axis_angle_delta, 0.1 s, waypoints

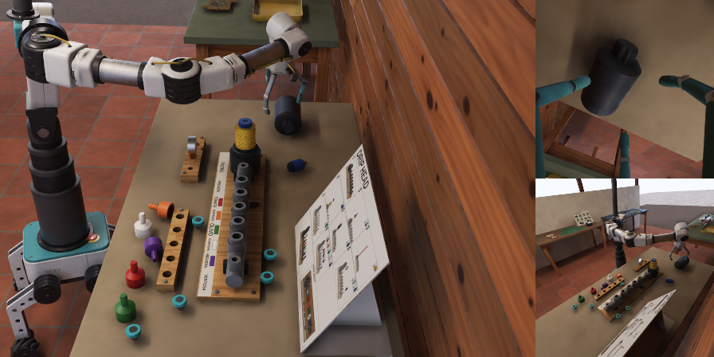R 739 -167 119, 10 32 -94, -94 35 2, 114, tips 0 -63 199, 55 32 199, -55 32 199. Base. Camera 132 -1836 1024, 27 78 -56, 95 -31 2

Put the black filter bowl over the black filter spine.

position: 0.3 0.2 -0.4; rotation: 0.31 -0.85 0.42 1.3; gripper: 11.4; thumb: 0.0 0.0 0.0; index: 0.0 0.0 0.0; middle: 0.0 0.0 0.0
base: 0.0 0.0 0.0
